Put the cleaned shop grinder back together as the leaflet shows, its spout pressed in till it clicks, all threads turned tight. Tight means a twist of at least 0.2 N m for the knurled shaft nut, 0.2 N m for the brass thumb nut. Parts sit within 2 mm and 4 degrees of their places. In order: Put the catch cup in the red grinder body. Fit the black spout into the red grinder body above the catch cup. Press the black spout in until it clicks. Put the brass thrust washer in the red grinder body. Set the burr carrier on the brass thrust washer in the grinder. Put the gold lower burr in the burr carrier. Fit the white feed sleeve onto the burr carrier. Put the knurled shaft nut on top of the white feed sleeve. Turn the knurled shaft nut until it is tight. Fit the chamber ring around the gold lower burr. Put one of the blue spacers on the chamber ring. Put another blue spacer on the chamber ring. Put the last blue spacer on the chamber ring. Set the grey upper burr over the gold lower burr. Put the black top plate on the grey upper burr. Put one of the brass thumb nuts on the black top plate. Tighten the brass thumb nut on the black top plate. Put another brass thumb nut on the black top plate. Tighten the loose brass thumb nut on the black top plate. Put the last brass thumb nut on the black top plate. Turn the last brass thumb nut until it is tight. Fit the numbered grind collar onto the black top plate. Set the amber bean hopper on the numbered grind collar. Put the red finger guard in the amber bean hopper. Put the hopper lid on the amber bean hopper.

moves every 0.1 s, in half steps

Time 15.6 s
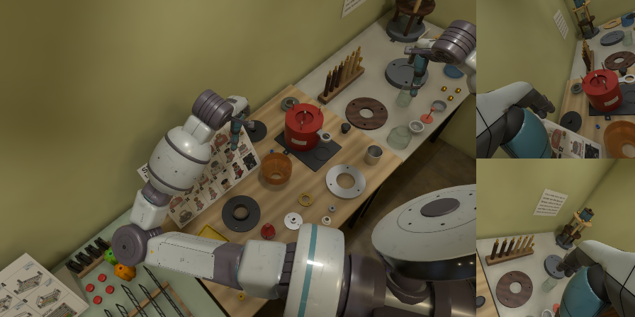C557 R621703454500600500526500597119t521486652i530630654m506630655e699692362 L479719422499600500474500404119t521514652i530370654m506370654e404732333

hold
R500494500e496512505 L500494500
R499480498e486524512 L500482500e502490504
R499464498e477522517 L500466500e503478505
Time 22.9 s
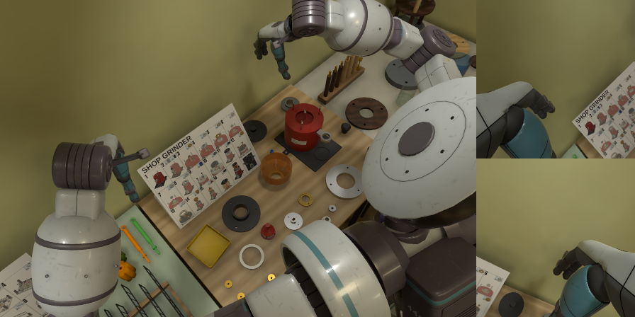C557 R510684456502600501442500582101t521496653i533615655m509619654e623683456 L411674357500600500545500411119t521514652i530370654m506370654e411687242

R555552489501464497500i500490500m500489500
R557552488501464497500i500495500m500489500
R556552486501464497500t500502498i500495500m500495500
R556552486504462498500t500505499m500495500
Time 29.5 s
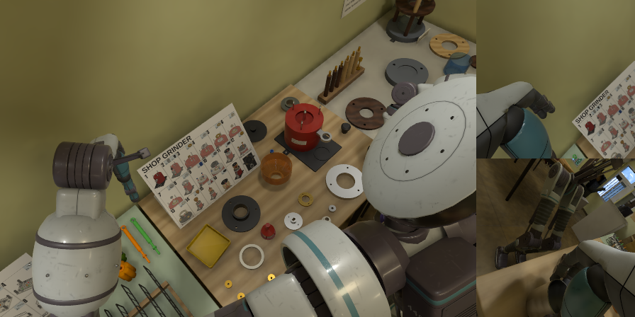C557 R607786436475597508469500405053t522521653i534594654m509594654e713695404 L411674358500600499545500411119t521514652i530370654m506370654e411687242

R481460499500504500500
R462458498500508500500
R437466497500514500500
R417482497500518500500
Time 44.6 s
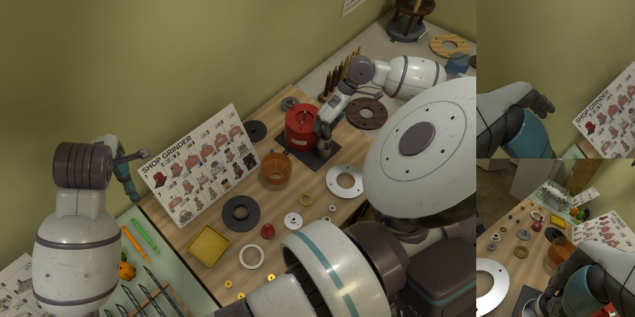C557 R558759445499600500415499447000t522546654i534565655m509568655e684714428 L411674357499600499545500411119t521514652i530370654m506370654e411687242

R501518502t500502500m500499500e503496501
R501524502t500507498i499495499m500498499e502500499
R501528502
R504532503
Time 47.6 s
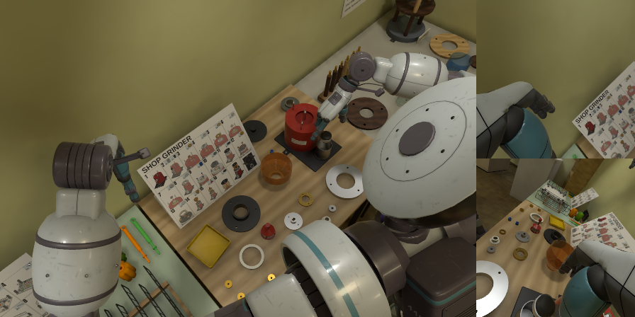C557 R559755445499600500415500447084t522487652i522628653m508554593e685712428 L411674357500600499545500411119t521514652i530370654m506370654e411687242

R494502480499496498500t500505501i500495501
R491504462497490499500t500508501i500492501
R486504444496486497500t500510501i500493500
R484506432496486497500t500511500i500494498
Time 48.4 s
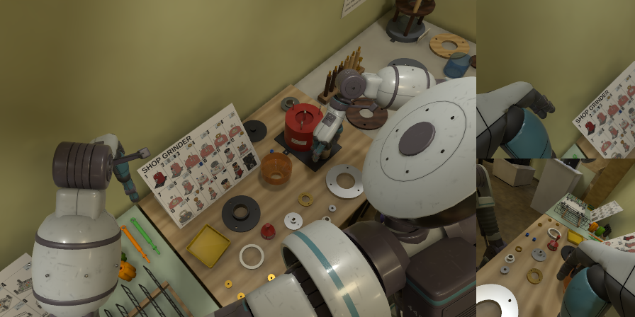C557 R553758421504600496427500432053t522509653i522609655m508554593e677717431 L411674357499600499545500411119t521514652i530370654m506370654e411687242

R482520428495484496500t501511488i500489491
R483520430495484496500t502511483i502490486
R483524430496484497500t502507486i503491485
R484528432496484497500t501506491i502491490
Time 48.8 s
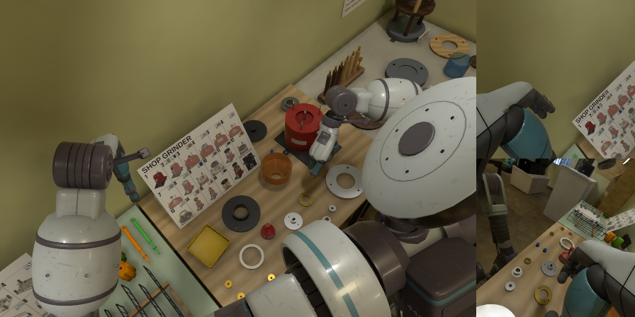C557 R549762408507600495435500424032t523522639i523595643m508554593e669724433 L411674357499600499545500411119t521514652i530370654m506370654e411687242

R482530433495484496500t500506496i501497495
R483532434495484496500t500504499i500497499
R484534436496484497500t500501500i500497500e454530504
R484538436496484497500
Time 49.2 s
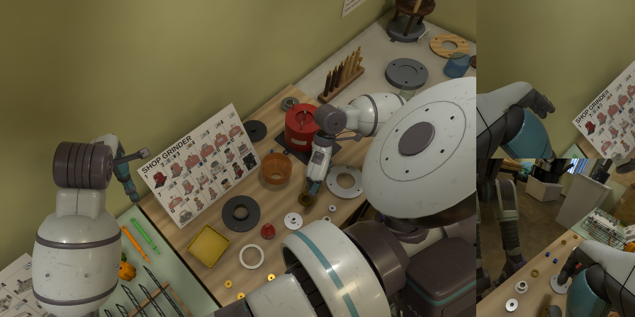C557 R545770391511599493446500416023t524528633i525589635m508554593e659731434 L411674357499600499545500411119t521514652i530370654m506370654e411687242

R484538436495484496500i500499500
R485540438497484495500t500503499i500498499m500500499
R486542440498484496500t500502500i500500499m500501500
R484542441498484496500m500500501
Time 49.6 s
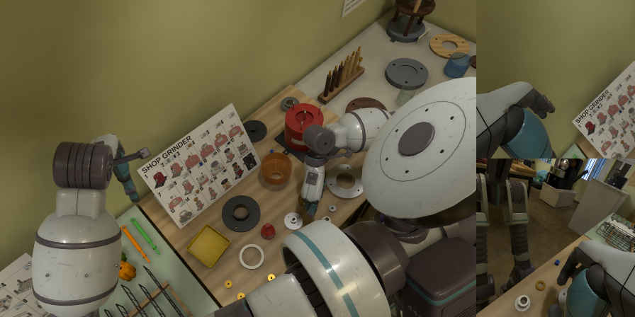C557 R541779377515599493456500410021t524529633i525586635m508554592e648740434 L411674357499600499545500411119t521514652i530370654m506370654e411687242

R484544441498484496500i500501500m500500501
R485544442498484496500
R490536451498488496500
R492526464499490498500
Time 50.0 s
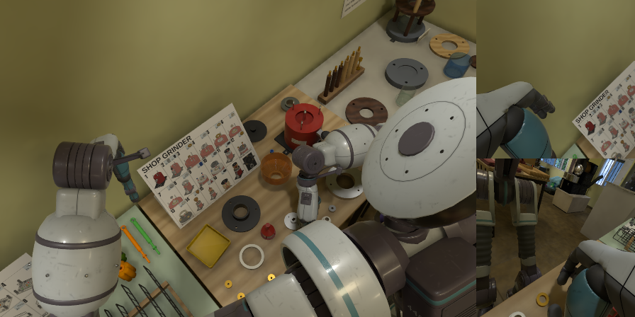C557 R538789365519598493467500406021t524529633i525587635m508554593e637748431 L411674357499600499545500411119t521514652i530370654m506370654e411687242

R494514480
R499506494
hold
hold
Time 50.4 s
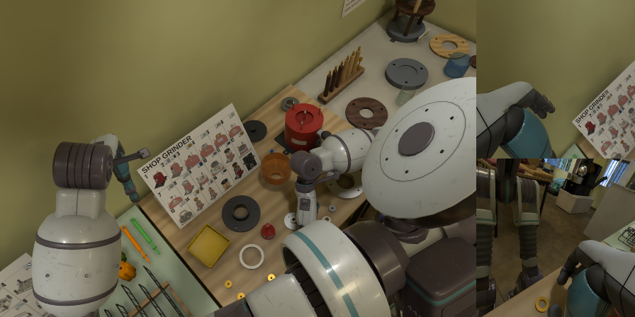C557 R538791363519598494469500405021t524529633i525587635m508554593e635749430 L411674357499600499545500411119t521514652i530370654m506370654e411687242

R508512498
R518526495
R522538495
R519540497
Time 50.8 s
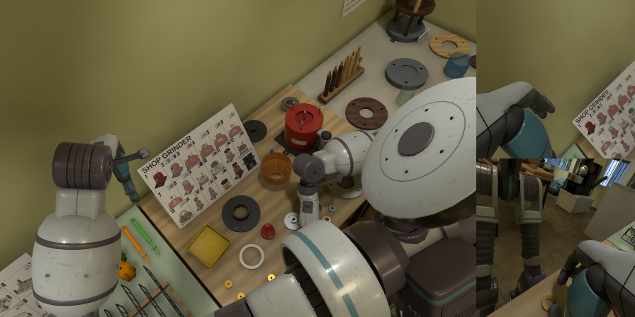C557 R540794362519598493469500405021t524529633i525587635m508554593e639751428 L411674357500600500545500411119t521514652i530370654m506370654e411687242

R511536499499500498500
R503526501
R500514500
hold
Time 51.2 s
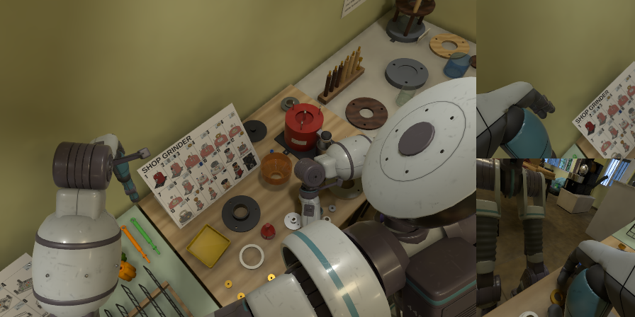C557 R542802362520598493469499405021t524529633i525587635m508554593e641752427 L411674357500600499545500411119t521514652i530370654m506370654e411687242

hold
Rt500502500i500499501
Rt500505500i500496501
Ri500495500
Ri501495500
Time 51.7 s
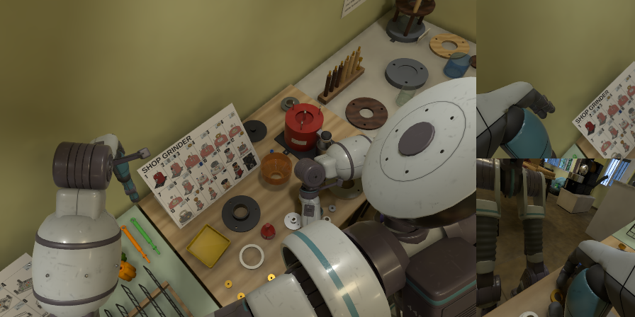C557 R542801362520598493469499405015t524534633i526583635m508554593e641752427 L411674357500600499545500411119t521514652i530370654m506370654e411687242

Ri501495500
Rt500501500i501495500
Rt500502500i500495500
Rt500503500i500495500
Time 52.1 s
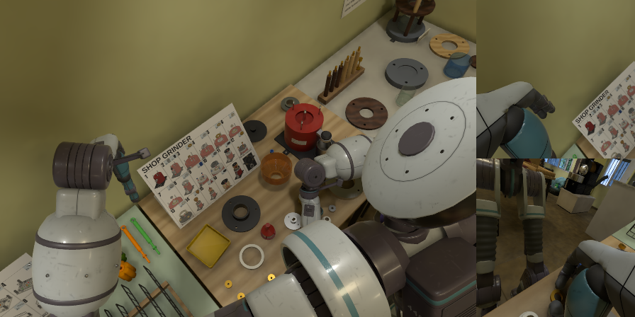C557 R542801362520598493469499405010t524536634i526577635m508554593e641752427 L411674357500600499545500411119t521514652i530370654m506370654e411687242

Rt500503500i500495500
Rt500503500i501495500
Rt500501498i500498498m500500499
Rt501504497i501495497m500500496
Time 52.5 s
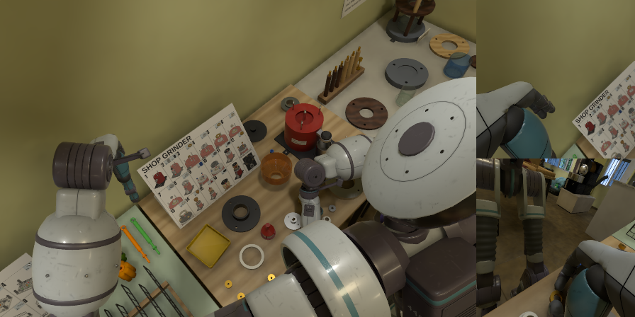C557 R542801362520598493469500405009t524536634i526575636m508554593e641752427 L411674357500600499545500411119t521514652i530370654m506370654e411687242

Rt501506497i501494496
R500498500m500500496e498492505
R500492500t500508497i501492497m500500496
R500484500m500500496
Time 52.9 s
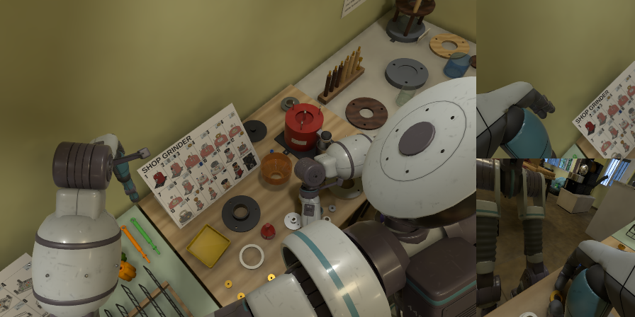C557 R542800362520598493469500405009t524536634i526575636m509555587e641751428 L411674357500600499545500411119t521514652i530370654m506370654e411687242

R501478502m500500496
R502464512
R505450527500502500500t501508497m500500496
R508438548500508500500
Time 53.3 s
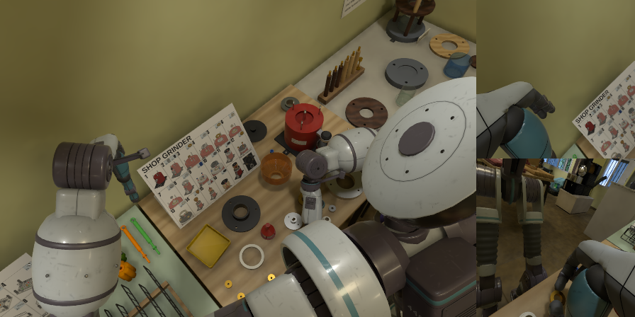C557 R543791366520598493468500405009t524536634i526575636m509555583e641748430 L411674357500600500545500411119t521514652i530370654m506370654e411687242

R506432565500514500500m500500496
R502430576500518500500
R501432579499520498500m500501498
R499434582499522498500
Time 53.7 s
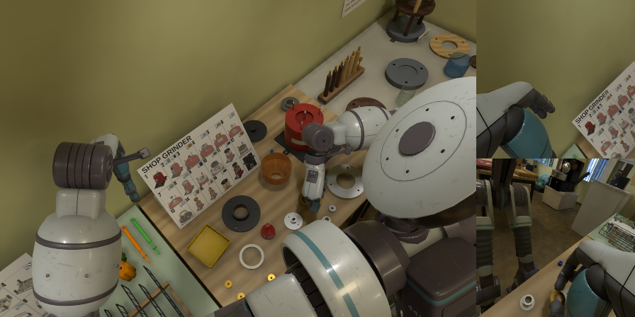C557 R544776382518598490455499411009t524536634i526575636m509555579e649738434 L411674357500600500545500411119t521514652i530370654m506370654e411687242

R497436583501522497500
R495438584502522499500e526452518
R495440587500520500500e523452517
R493442588500520500500
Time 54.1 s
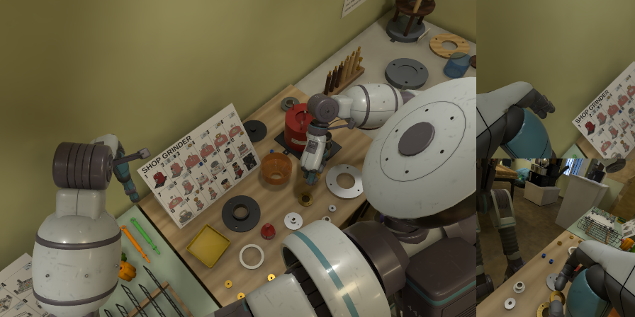C557 R543762401517598487441499419009t524536634i526575636m509556579e655727438 L411674357500600500545500411119t521514652i530370654m506370654e411687242

R491444589500522500500
R489448590502520499500
R487450591501520497500
R486454592500522500500
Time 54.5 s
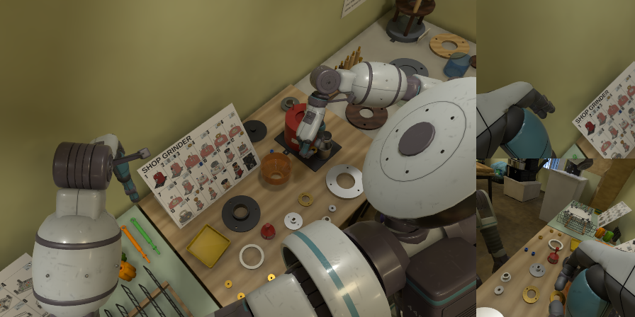C557 R541750421515598484429500430009t524536634i526575636m509556579e657721440 L411674357499600500545500411119t521514652i530370654m506370654e411687242

R485458594500522500500e499470512
R484462597502522499500e493470513
R485470599502522499500e491476512
R486482601502522499500e490484510
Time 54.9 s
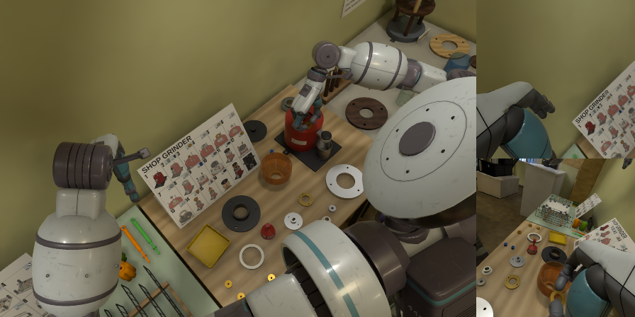C557 R538743442512598482418500443009t524536634i526575636m509556579e656715443 L411674357499600499545500411119t521514652i530370654m506370654e411687242

R489494601502522499500e490490507
R497512595503520501500e495496503
R507528585503516501500e500502500
R514532563e504504498
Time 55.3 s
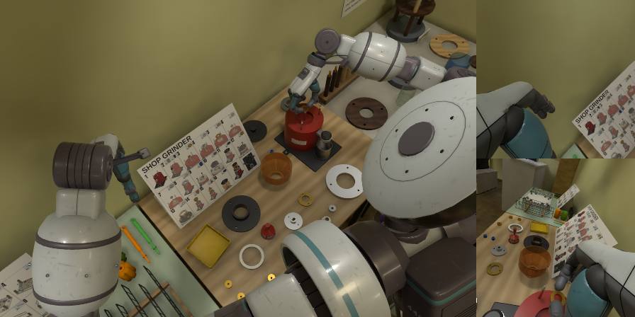C557 R537744460510598480411500454009t524536634i526575636m509556579e654714444 L411674357499600499545500411119t521514652i530370654m506370654e411687242

R514528538
R509516516
R504506503
hold
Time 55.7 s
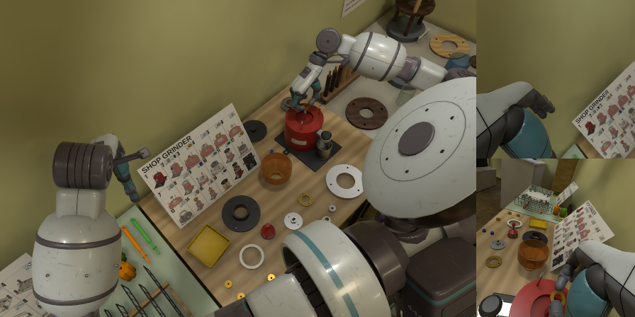C557 R540748465509598481411500454009t524536634i526575636m509556579e655714443 L411674357499600499545500411119t521514652i530370654m506370654e411687242

hold
R499510498
R499518498
R499518498499500498500
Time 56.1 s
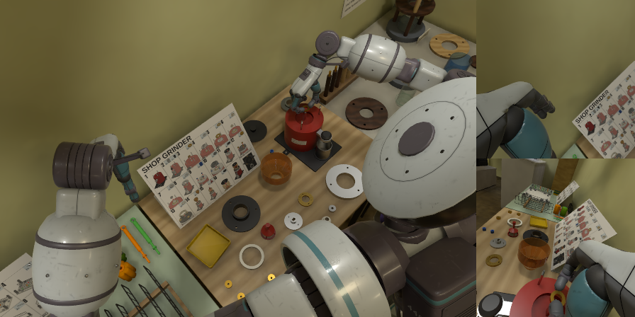C557 R539750465510598481411500454009t524536634i526575636m509556579e655715443 L411674357500600499545500411119t521514652i530370654m506370654e411687242

R497512499
R497512499
R500514500
R500518500
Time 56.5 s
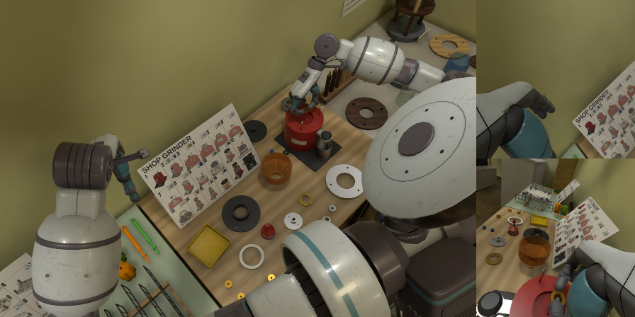C557 R539753465510598481411501454009t524536634i526575636m509556579e654716443 L411674357500600499545500411119t521514652i530370654m506370654e411687242

R500520500
R500522500
R500520500
R500520500
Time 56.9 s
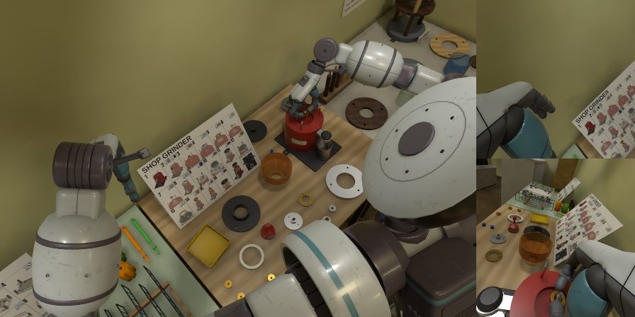C557 R539758465510598481411500454009t524536634i526575636m509556579e654718442 L411674357500600499545500411119t521514652i530370654m506370654e411687242

R500520500
R499520498
R499520498
R500520500
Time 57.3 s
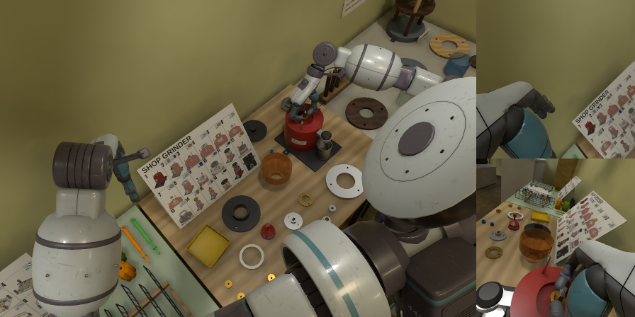C557 R539763465510598481411501454009t524536634i526575636m509556579e654720441 L411674357500600499545500411119t521514652i530370654m506370654e411687242

R500518500
R500510500
hold
hold
Rt502506498i501494497
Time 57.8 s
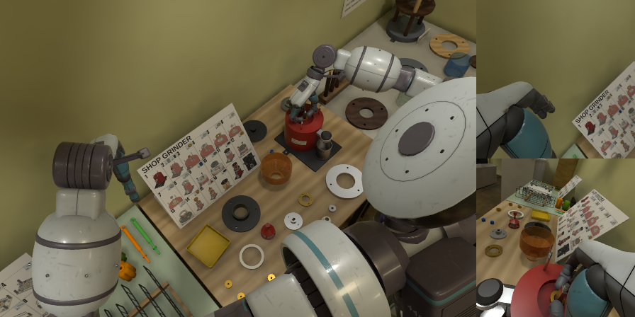C557 R539764465510598481411501454009t524536634i526575636m509556579e654721441 L411674357500600499545500411119t521514652i530370654m506370654e411687242

Rt500502499i500498499
Rt500499500i500501500
hold
Rt500498500i500502500
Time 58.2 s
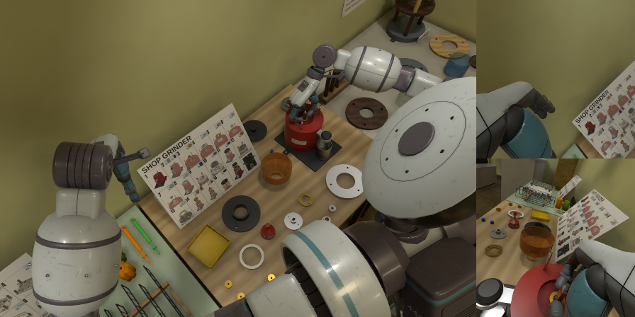C557 R539764465510598481411501454010t524535634i526576636m509556579e654721441 L411674357500600499545500411119t521514652i530370654m506370654e411687242

Rt500497500i499505500m500499505
Rt500496500i499507500m500500507
Rt500498500m500500507
Rt500500499i500503499m500500507
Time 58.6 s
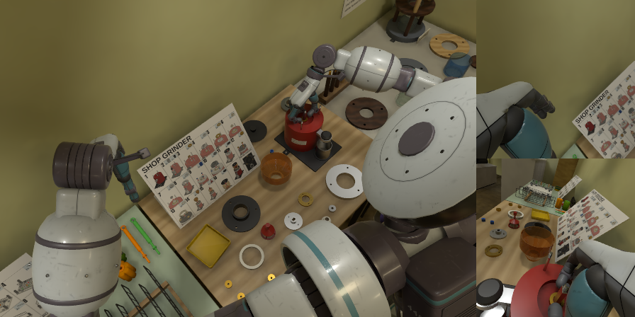C557 R539764465510598481411501454016t524532634i526581636m509555585e654721441 L411674357500600499545500411119t521514652i530370654m506370654e411687242

Rt500502499m500499506
R500498500t500502500m500499505
R500486500m500500503
R500470500e503482505
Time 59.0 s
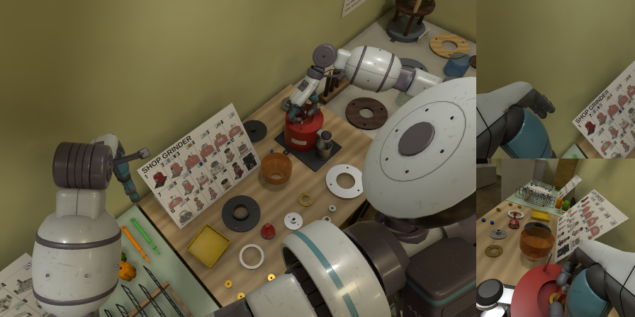C557 R539764465510598481411501454015t524533633i526583635m509554592e654721441 L411674357500600499545500411119t521514652i530370654m506370654e411687242

R500456500
R500448500
R500448500
R501446502
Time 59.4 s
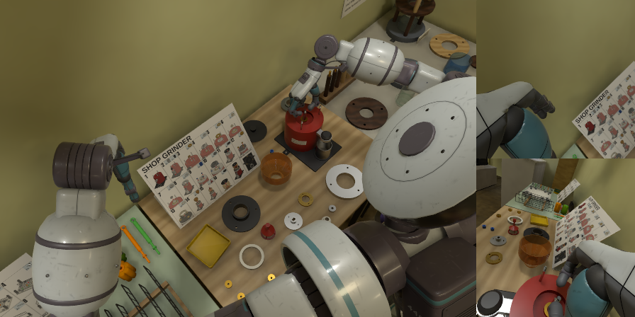C557 R539754465510598481411501454015t524533633i526583635m509554593e654716443 L411674357500600499545500411119t521514652i530370654m506370654e411687242

R500454500
R500466500
R500482500
R500494500
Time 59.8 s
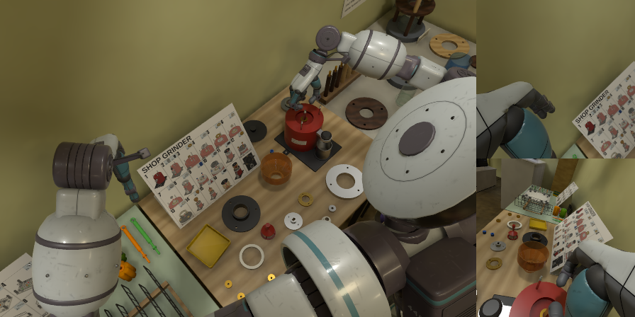C557 R539745465510598481411501454015t524533633i526583635m509554593e654714444 L411674357500600499545500411119t521514652i530370654m506370654e411687242

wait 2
Rt501499501i500502503m500500501
Rt501492510i499511513m499501514
Rt501475519i501528519m498516540
Rt501462517i506538514m499553556
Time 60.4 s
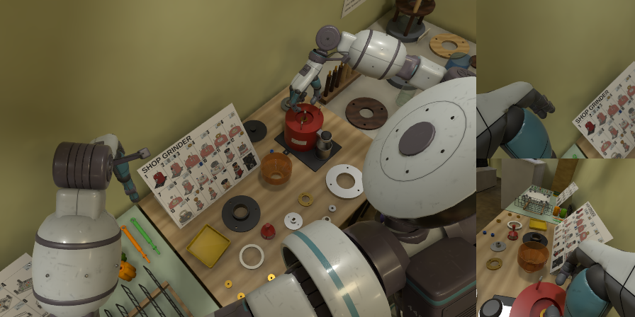C557 R539745465510598481411501454032t525524645i525597649m508556611e654714444 L411674357500600499545500411119t521514652i530370654m506370654e411687242

Rt500464508i506532504m501569544
Rt497477500i507517499m502552519
Rt496490498i504507499m502529502
Rm501512500
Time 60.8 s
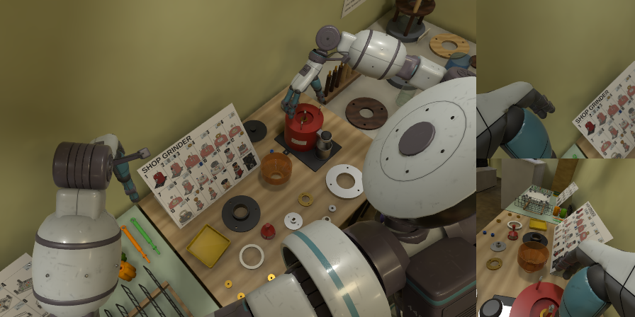C557 R539745465510598481411501454119t523487652i533630653m509623654e654714444 L411674357500600499545500411119t521514652i530370654m506370654e411687242

hold
hold
hold
R494496480t500508502i500495501m500497500
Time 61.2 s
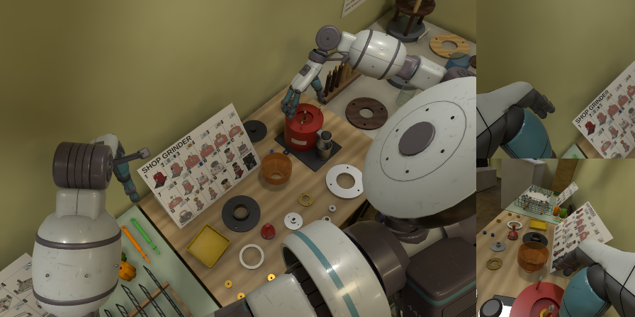C557 R539745465510598481411501454119t521486652i534630654m509630655e654714444 L411674357500600499545500411119t521514652i530370654m506370654e411687242

R490490460503500501500t500511502i500491501m500494500e511494499
R487486441504500503500t500514501i500489501m500491500e514494497
R486486428504500503500t500512500i500490500m500490500e516496496
R488492423504500503500t500510500i500490500m500489500e515504494
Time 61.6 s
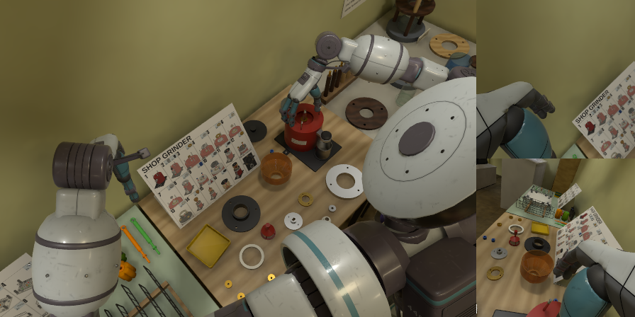C557 R536742451509598484411501454094t522503653i534616655m509619655e656713443 L411674357500600499545500411119t521514652i530370654m506370654e411687242

R491496421504500503500t500509500i500490500m500489500e516506491
R492500422502500504500t500510500i500490500m500489500e516508491
R494506421502500504500t500511500i500489500m500489500e514508492
R494514421502500504500t500510500i500489500m500489500
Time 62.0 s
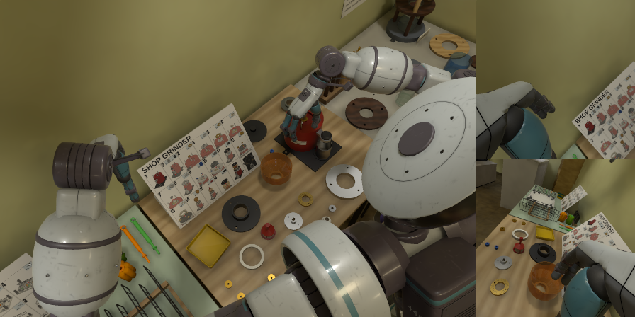C557 R534743436508599487411501454072t522513654i534604655m509607655e659714442 L411674357500600499545500411119t521514652i530370654m506370654e411687242

R493518424504500503500t500509500i500489500m500489500
R493524424504500503500t500508500i500489500m500489500
R491528425502500504500t500508500i500489500m500489500
R489532429502500504500t500509500i500494500m500489500
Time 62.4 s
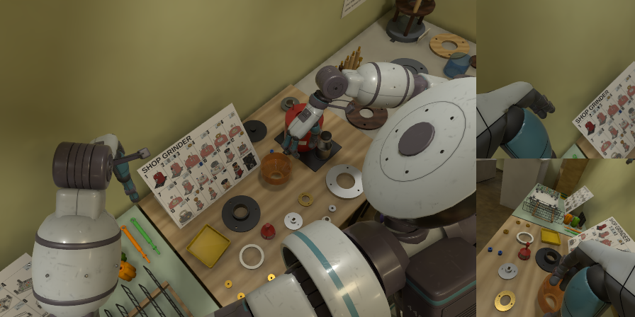C557 R532749417506599490411501455044t522525654i534589655m509591655e660718440 L411674357500600499545500411119t521514652i530370654m506370654e411687242

R488536431504500503500t500508500i500494500m500495500
R488540431504500503500t500503500m500495500
R487542434504500503500i500498500m500498500e492524493
R486544437504500503500t500504499i500497499m500496499
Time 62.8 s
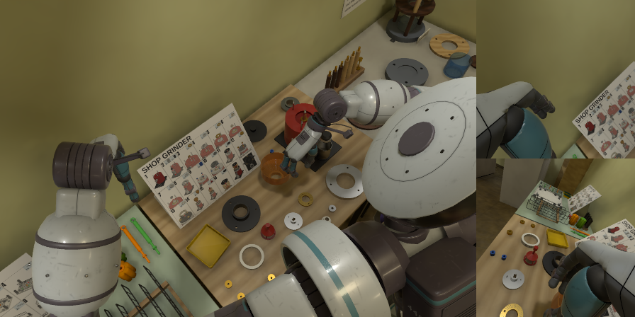C557 R529758403505600494411501455035t522530654i534585655m509585655e658724439 L411674357499600499545500411119t521514652i530370654m506370654e411687242

R485546438503500505500t500502500i500499500m500499500
R485550438502500504500t500501500
R486550440504500503500i500501500
R487550441504500503500
